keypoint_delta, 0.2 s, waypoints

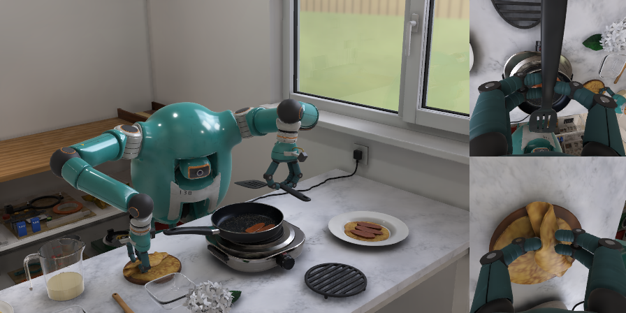R -320 852 1493, -15 95 26, -48 -30 82, 18, tips 0 -18 130, 12 18 130, -12 17 130. L 117 624 1516, -12 99 -9, -80 -15 -58, 13, tips 0 16 129, 12 -14 130, -12 -13 130. Base. Camera 1662, -1 32 95, 100 3 0

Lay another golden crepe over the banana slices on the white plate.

R501501499490494516506503490t500506500i500489500m500490501 L500500500510502507489498492t500485490i500512494m500511494 B500500500
